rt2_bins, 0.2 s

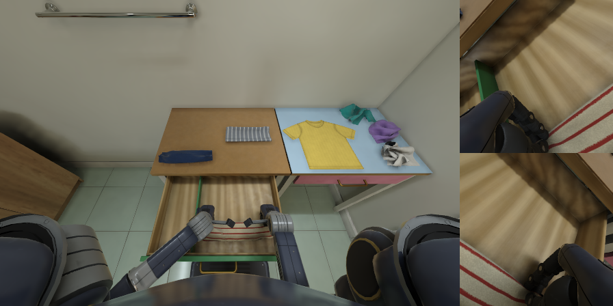R 259 -160 680, -25 -5 -97, 97 -1 -25, 0, tips 15 34 124, 25 48 125, 6 48 125, -10 43 56, -22 42 51. L 256 92 678, -26 5 -97, -97 -1 26, 0, tips 15 -33 124, 23 -45 124, 6 -46 125, -10 -43 56, -22 -42 51. Base. Head 0 54. Camera 103 0 1448, 58 0 -81, 0 -100 0

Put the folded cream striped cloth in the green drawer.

0 130 128 125 128 128 128 255 128 128 128 128 128 128 128 128 128 128 128 128 128 128 128 130 128 125 128 128 128 255 128 128 128 128 128 128 128 128 128 128 128 128 128 128 128 128 128 128 128 128
